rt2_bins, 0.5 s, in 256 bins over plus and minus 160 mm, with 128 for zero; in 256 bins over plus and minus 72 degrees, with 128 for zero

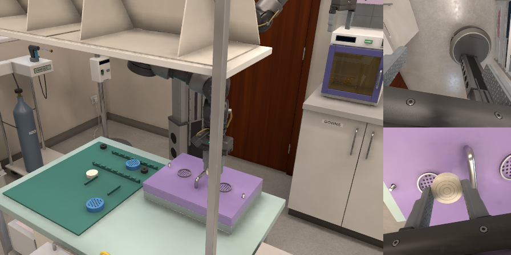R 542 -347 142, 0 0 -100, -91 -41 0, 42. L 399 411 511, 0 0 -100, 0 -100 0, 110. Base. Camera 1314 -957 760, -75 50 -43, 55 83 1

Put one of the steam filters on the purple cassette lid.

0 145 144 109 128 128 128 177 128 128 128 128 128 128 0 128 128 128
